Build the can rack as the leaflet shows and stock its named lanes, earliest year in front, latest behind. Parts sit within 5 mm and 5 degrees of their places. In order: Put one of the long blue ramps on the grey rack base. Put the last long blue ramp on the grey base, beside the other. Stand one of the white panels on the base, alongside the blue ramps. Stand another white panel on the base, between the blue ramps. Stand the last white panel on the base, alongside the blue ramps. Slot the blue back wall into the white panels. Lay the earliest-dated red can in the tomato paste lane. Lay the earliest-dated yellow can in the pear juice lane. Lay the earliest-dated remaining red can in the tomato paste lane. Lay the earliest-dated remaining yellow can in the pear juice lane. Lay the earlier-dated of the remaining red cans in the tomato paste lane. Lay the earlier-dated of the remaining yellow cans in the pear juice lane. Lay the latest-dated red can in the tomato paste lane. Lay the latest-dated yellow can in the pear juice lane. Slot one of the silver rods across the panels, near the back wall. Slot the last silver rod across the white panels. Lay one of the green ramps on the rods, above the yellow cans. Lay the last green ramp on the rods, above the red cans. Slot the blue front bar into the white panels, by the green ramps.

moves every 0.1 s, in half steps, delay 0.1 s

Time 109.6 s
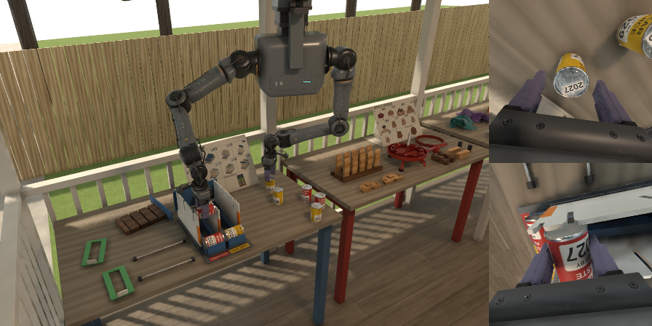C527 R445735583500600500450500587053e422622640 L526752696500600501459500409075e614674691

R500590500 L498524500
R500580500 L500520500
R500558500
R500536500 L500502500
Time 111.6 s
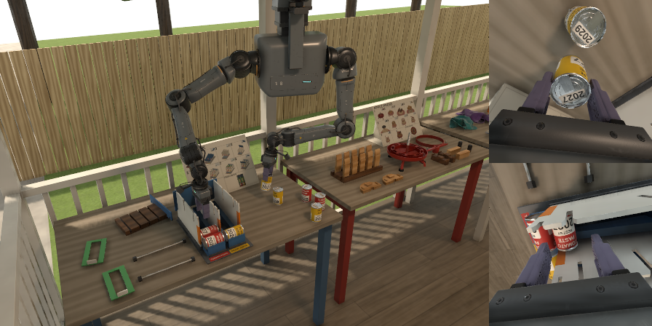C527 R446729583502600499450501587062e421622640 L520739672481597487461481410054e619674681

R569432543504504464500 L473430394482500525500
R588438554505504454500 L474430391482500525500e518492467
R598438561506504445500 L473428394482500525500e512494475
R603432565506504441500 L473426394482500525500
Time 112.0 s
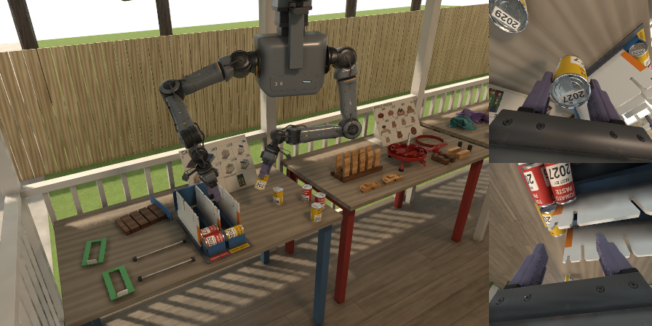C527 R462714593530595502455513588074e414612648 L514723648463589475467462413054e624672673

R599432563506504443500 L472426392482500525500
R594436558504504448500 L475428393482500525500
R582446549503504454500 L477432405484498523500
R567462538504504464500 L481442421487498519500
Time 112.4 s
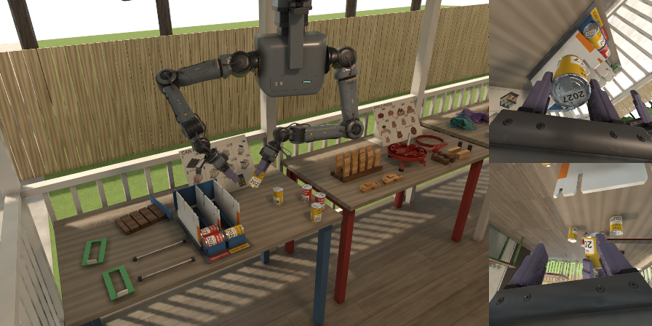C527 R483699606564576503465526590074e409602657 L508707625447577464476445420054e625671668

R552486523502502478500 L486458441491500513500
R539506509501500488500 L493474462493500509500
R522510504 L497488482
L500496494
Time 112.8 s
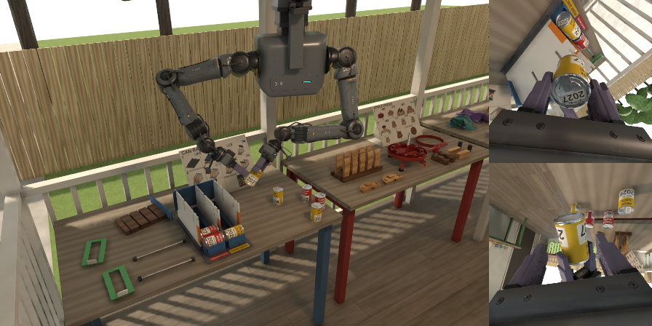C527 R493697610575566503470529591074e409602659 L505699614441569459481439423054e623670664

L498498500500500502500
hold
hold
R512510501
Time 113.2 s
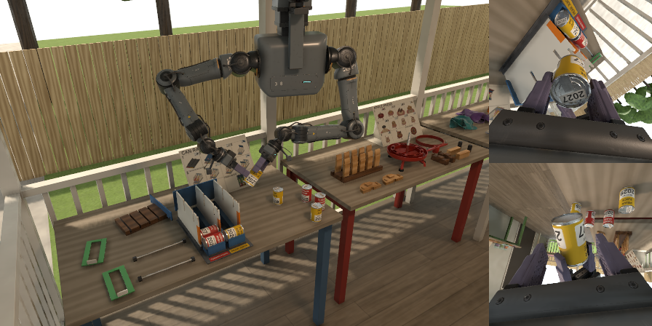C527 R494698611575566503470529591074e409603658 L505699614440569459482438423054e623670664

R524522502500502500500
R534530502e509526485
R534530500
R530526498
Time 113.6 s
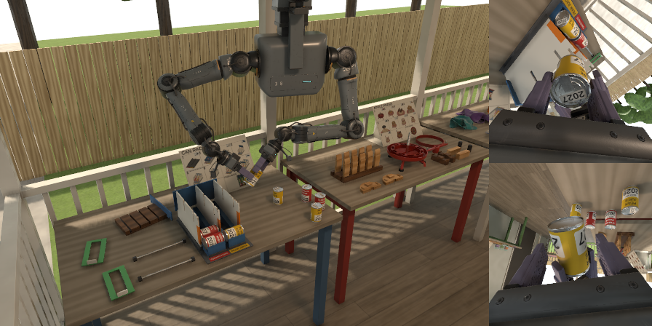C527 R499703611575566503471529591074e410607657 L505699614440569459482439423054e624669664

R524522502500500502468
R512512501
R504502500
hold
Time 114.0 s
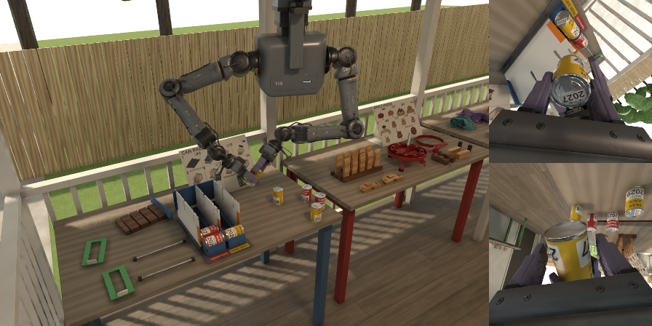C527 R503706611575566503471529591073e412612654 L505699614440569459481438423054e624669664

hold
hold
L500500500500500500521
hold
hold
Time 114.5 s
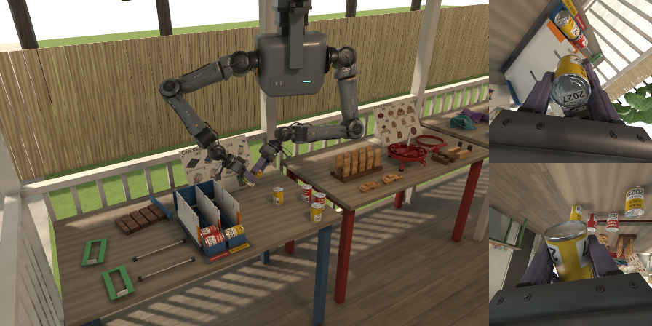C527 R503706611575567503471529591053e412612654 L505699614440569459482438423054e624669664

hold
hold
hold
L502498500
L508490505
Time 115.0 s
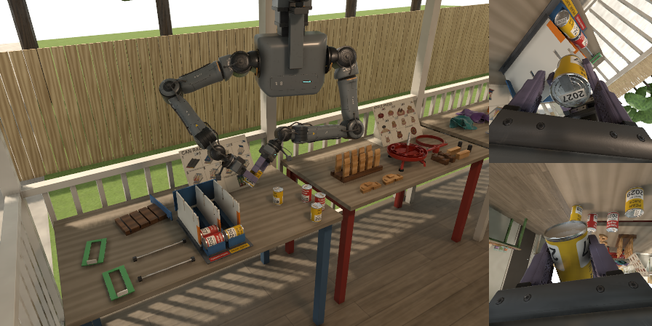C527 R503706611575567503471529591053e412612654 L505699614440569459482438423075e624669664

R498500498 L519484513
R492508495498500502500 L532486522502500496500
R481514489498500506500 L544498531505500492500
R471514486499498514500 L555524544509500487500
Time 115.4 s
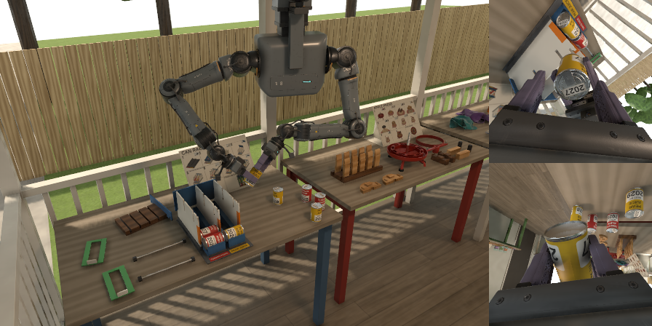C527 R503707610574567502471529591053e412613654 L509697616441570459481439423075e627669666

R463514483498496524500 L566548554513500481500
R450516479496496536500 L574560561516500477500
R438518474497496544500 L579564565518500477500
R430520471497496548500 L581566565518500477500
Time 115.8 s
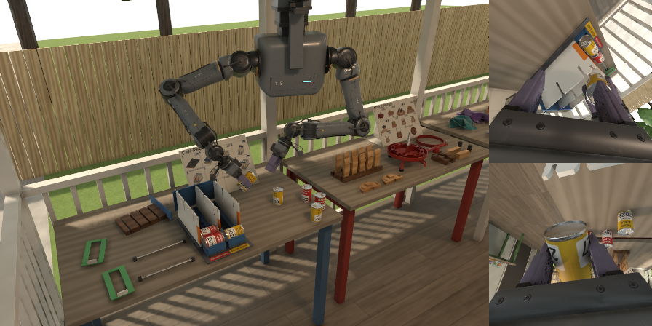C527 R494711607561579502464525590053e413612652 L524705628451581466473450418075e635670675

R428520469495496550500 L583566564516500475500
R428518471495496550500 L581564567516502475500
R432516473497496548500 L581564567518500475500
R442514476497496542500 L583564566518500475500
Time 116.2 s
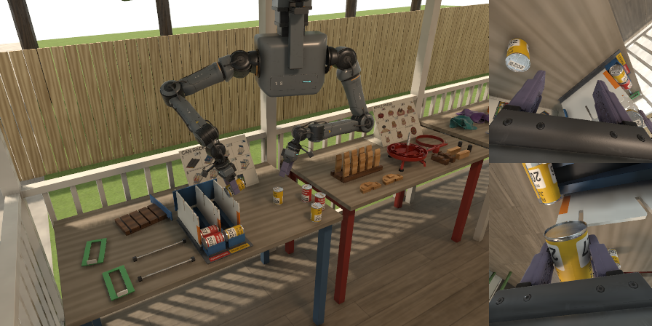C527 R478715600528596501454512588053e415614647 L542720642467592478465466413075e643669687

R452512479496496532500 L583564566516500475500
R469514486498498522500 L581562567516500475500
R481516493501498514500 L578558563516500475500
R494510498 L570552557517500479500
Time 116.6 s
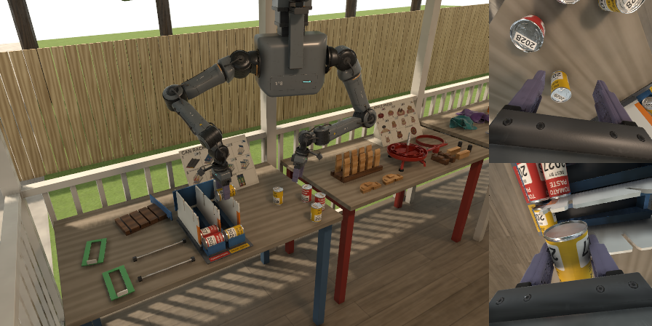C527 R468718596503600500450502587053e418617642 L560734657485598490461485409075e649666697

R498502498 L557544546513500483500
L536536530507500487500
L519528513504500494500
L506514506502500498500
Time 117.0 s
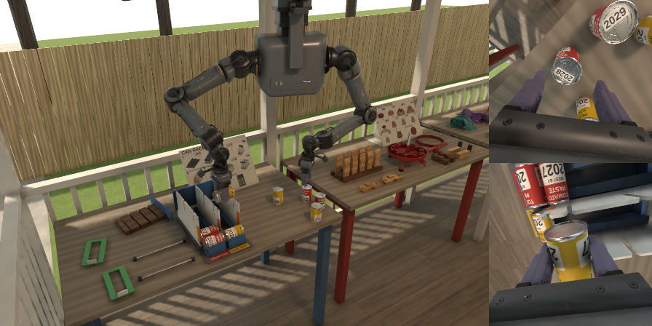C527 R467720596500600500450500586053e419619641 L573744667499600499460499409075e652664701

L502504504
hold
hold
R500516500500502500500 L498510500
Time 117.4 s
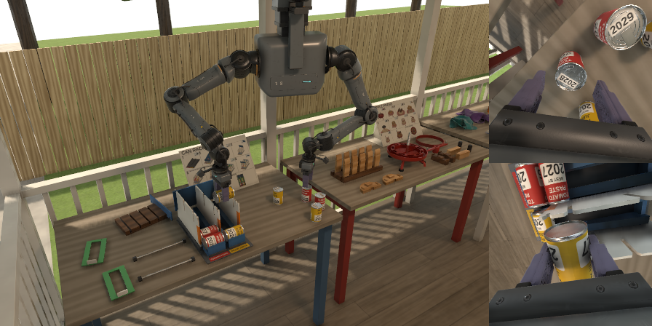C527 R467720596500600500450500586053e419619641 L574746668500600500460500409075e652664701

R500534498 L496522500
R500558498 L498526498
R500578500 L500528498
R500590502 L500528502
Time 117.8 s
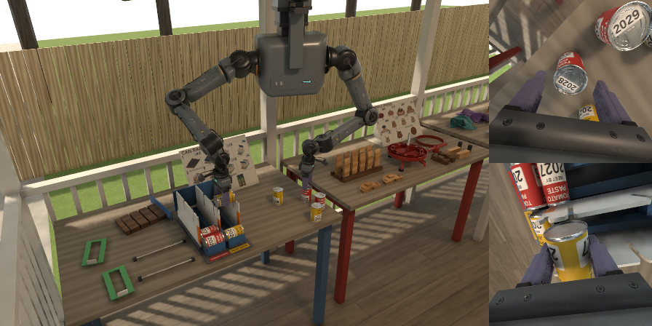C527 R467727595500600500450500587053e421622641 L574750668500600500459500409075e652665698

R500592500 L500528502
R500588498 L500524500
R500578500 L500518498
R500558502 L500510500
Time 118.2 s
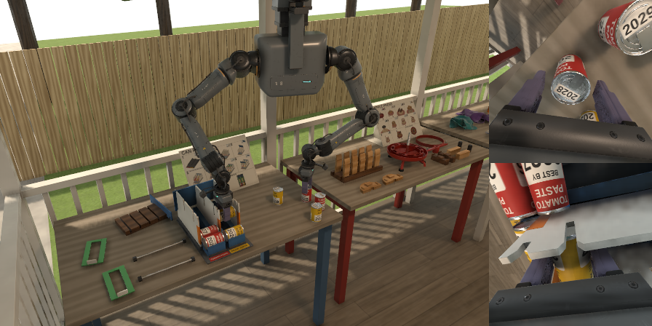C527 R467748595500600501450500587053e428632639 L574756668500600500459500409075e651665694

R500536500 L500504500
R500522500
R500516500500500500510 L500500498500500500468
R500508500500500500509 L500500500
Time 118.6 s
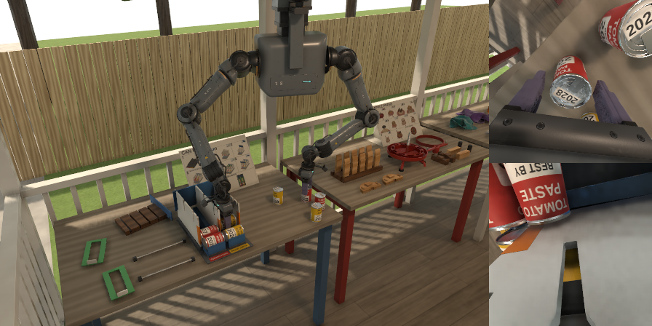C527 R467757595500600500450500587053e432638639 L574757668499600500459500409075e651665693

hold
hold
hold
hold
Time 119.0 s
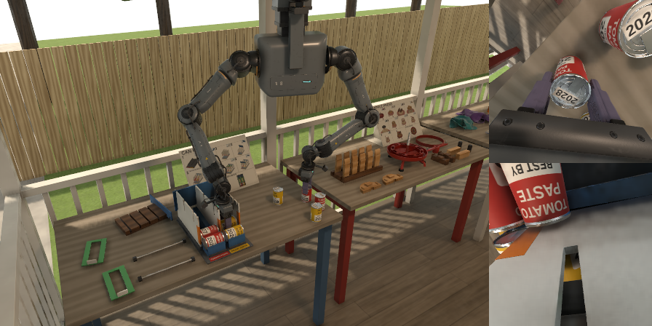C527 R467758595500600500450500587062e433638639 L574757668499600500459500409054e651665693

R498498500 L500498500
R498484500 L496484496498500502500
R500466500e482478497 L485468489496500504500
R500440500e472464500 L464458472493500511500
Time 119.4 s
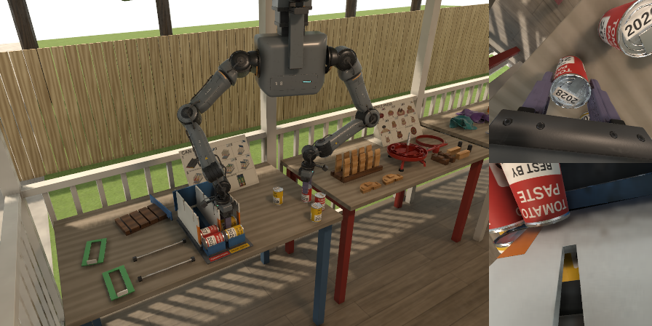C527 R467757595500600500450500587062e432637639 L573756668499600500460499409054e652665693

R498416500 L441450454489500515500
R498398500 L424440437487500521500
R500392500500500498512 L415432432484500523500
R508400505501502490500 L411428430482500525500
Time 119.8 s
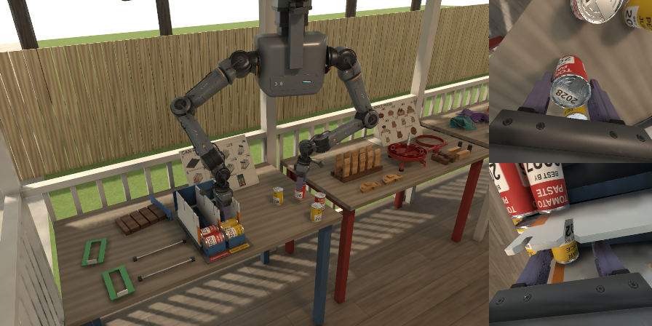C527 R467740595500600500450500587062e424628640 L562745659488599493460488409054e649666691

R517414511503502482500 L411428428482500525500
R532428522504502468500 L409428428484500525500
R546434529505504454500 L409428428484500525500
R552432534506504445500 L411426428482500525500
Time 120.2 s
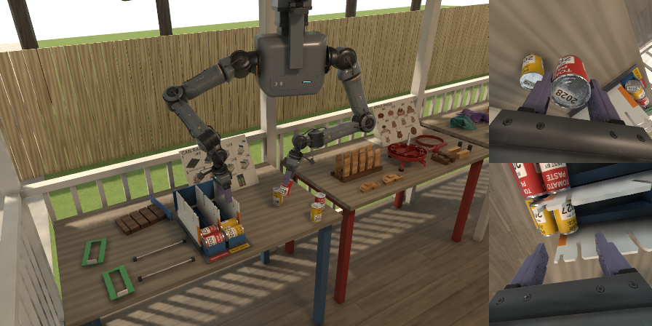C527 R471720598514599500452507588074e417617645 L542729643470593480464469412054e643669683

R554430534506504441500 L413426428482500525500
R554430534504504442500 L413426430482500525500
R550434533504504446500 L413428432484500525500
R544446525505504454500 L421434435484500523500
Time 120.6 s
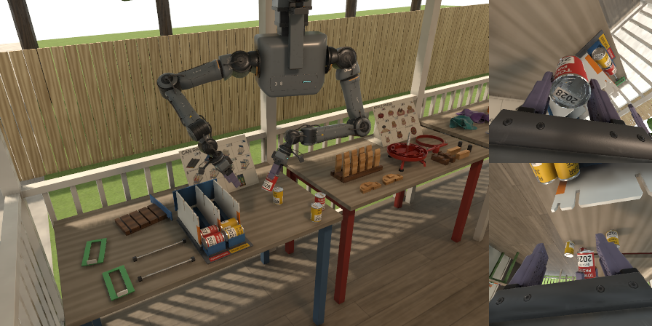C527 R483705606553585503461521590074e410605655 L522713627453582468472451417054e634670672

R539462519504504464500 L434442444485500521500
R535486514502502478500 L453458461491500515500
R529504508501500488500 L470474476495500508500
R518508503 L487486487496498504500
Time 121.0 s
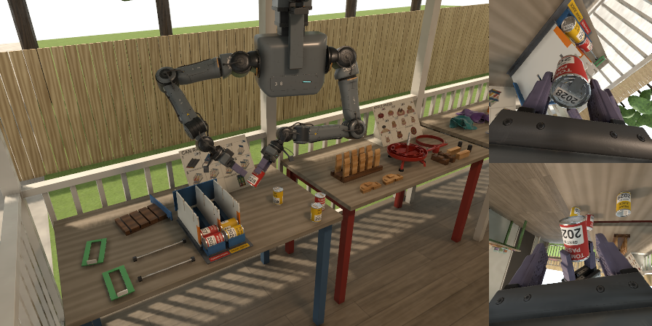C527 R491697610573568503470528591074e408601659 L507701615441571461480440422054e625669664

hold
L500500502
hold
hold
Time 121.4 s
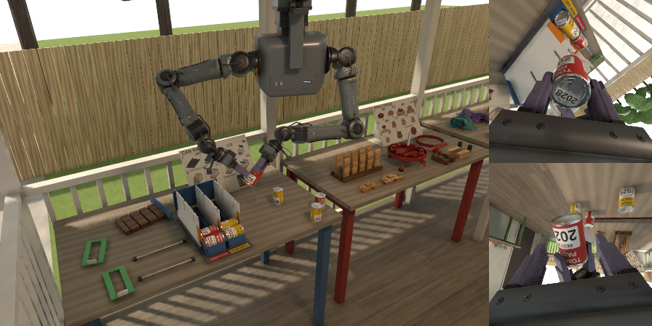C527 R494698611575566504470529591074e409603658 L505699614440569459482439423054e624669663

hold
R512510501500502500500
R526520502
R534528504
R536532502
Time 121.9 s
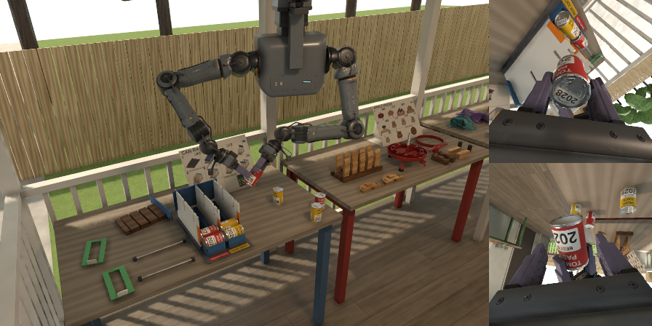C527 R496700611575566503471529591074e409605657 L505699614441569459482439423054e624669663

R532528500
R524520500498500500468
R512512501
hold
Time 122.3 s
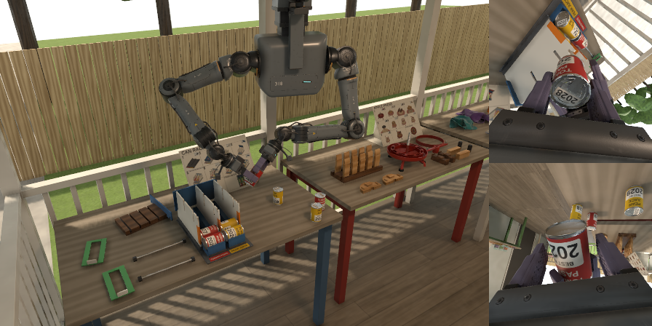C527 R503706611575566503471529591074e412612655 L505699614441569459482439423054e624669663

hold
hold
hold
L500500498500500500521
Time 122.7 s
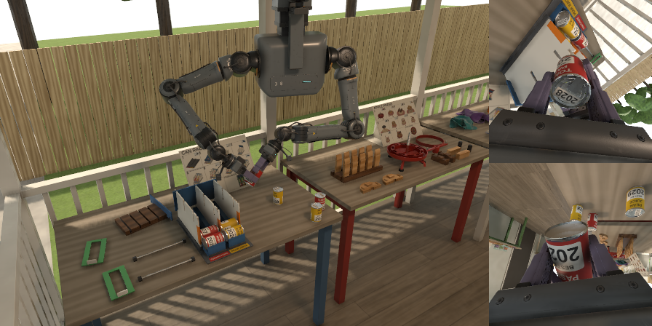C527 R504706611575566502471530591053e412613655 L505699614440569459481439423054e624669663

hold
hold
hold
hold
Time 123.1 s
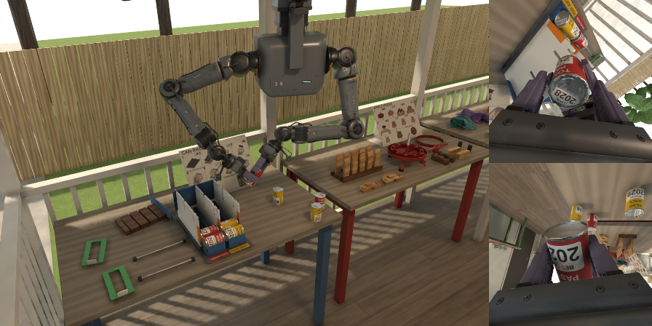C527 R504706611575566502471529591053e412613655 L505699613440569459482439423075e624669663

hold
L502498502
L509490507
R498500498 L519482513
R487506493500500502500 L535488516502500496500
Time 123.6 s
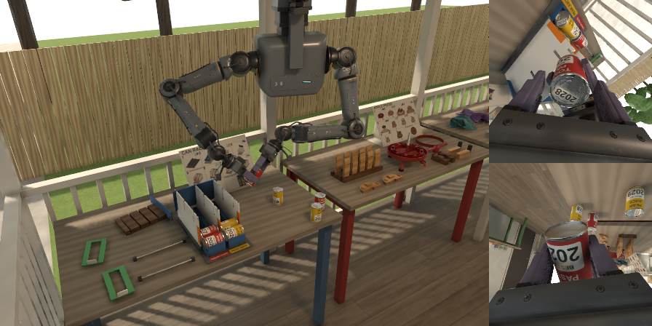C527 R504706611575566502471529591053e412613655 L506698614440569459481439423075e625669663

R473514488500500506500 L551504515505500492500
R453516485499498516500 L567530509511500485500
R433514483498498526500 L581556508517500479500
R406514476496496536500 L591570508518500475500e506512554
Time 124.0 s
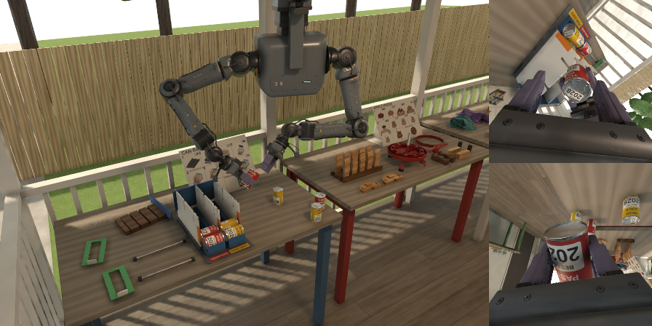C527 R498709609571571503469528591053e412612654 L517700617445575462478443421075e631670668

R388518472497496542500 L599576507520502471500e496512552
R376520468497496548500 L603576509520502471500e489510545
R367520465495494550500 L603576509520500471500e486508535
R369518467495494550500 L605578509522500468500e482506525
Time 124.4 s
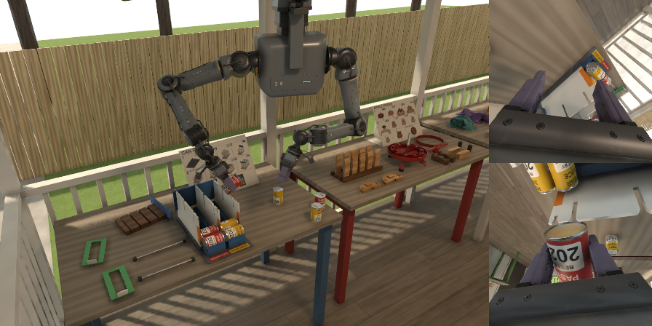C527 R474713603545589502459518589053e411608654 L538715619461589474467461414075e632672679

R376516468495496548500 L603576509522500470500e481504515
R394514473497496542500 L603574509520500471500e484504505
R416512480498496534500 L601570509520500471500
R443514486498498522500 L589562508518500475500
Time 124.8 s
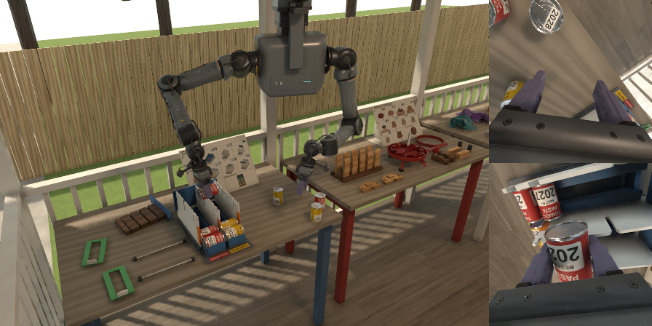C527 R447717597512599501451505587053e412608652 L561732621482598489461483410075e629673683

R467516492499498512500 L569552507515500479500e496500496
R486512497 L546542505509500485500e498500502
R496504498500500502500 L524530502505500492500
L510516499
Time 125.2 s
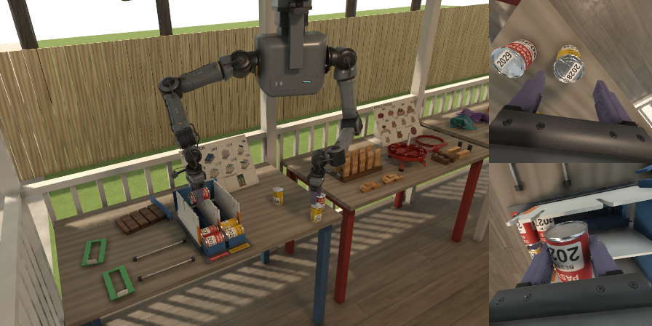C527 R439720595501600500450500586053e412609650 L577744623498600500459499409075e628673682

R502498500
L500500500
hold
R498500500 L500502500
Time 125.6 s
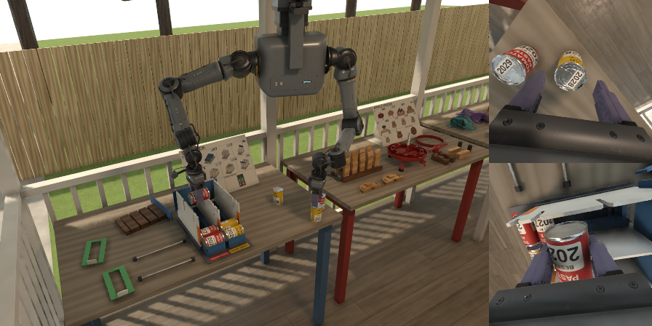C527 R439720595500600500450500587053e413610650 L579746623499600501459500409075e629672682

R498514498 L498510500
R500532498 L498520500
R502556500e513524485 L500526500
R500576500 L500528500
